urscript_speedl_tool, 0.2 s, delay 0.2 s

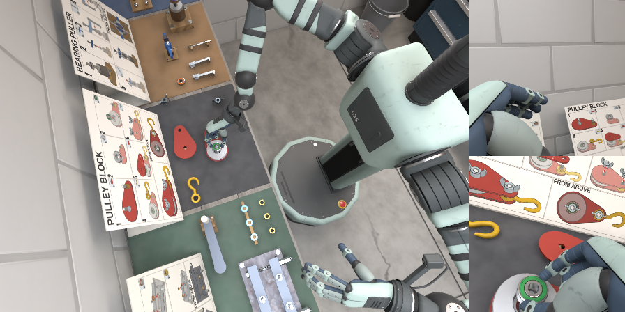R -56 907 324, 1 85 -53, -100 3 2, 16, tips 13 20 104, 13 58 105, 5 38 53, -9 36 47. L 183 552 -33, -54 52 66, 84 41 37, 81, tips 13 10 103, 18 -89 104, 3 -89 105, -11 -90 102. Base. Camera 957, 1 95 30, 100 -1 0

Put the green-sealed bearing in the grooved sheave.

speedl(in_tool([-0.007, -0.003, 0.008, 0.00, 0.00, 0.00]), a=5) # right
rq_move(254) # right
set_thumb([0.000, 0.000, 0.000]) # right
set_index([0.000, 0.000, 0.000]) # right
set_middle([0.000, 0.000, 0.000]) # right
set_ring([0.000, 0.000, 0.000]) # right
speedl(in_tool([0.000, 0.000, 0.000, 0.00, 0.00, 0.00]), a=5) # left
rq_move(0) # left
set_thumb([0.000, 0.000, 0.000]) # left
set_index([0.000, 0.000, 0.000]) # left
set_middle([0.000, 0.000, 0.000]) # left
set_ring([0.000, 0.000, 0.000]) # left
set_base([0.000, 0.000, 0.00])
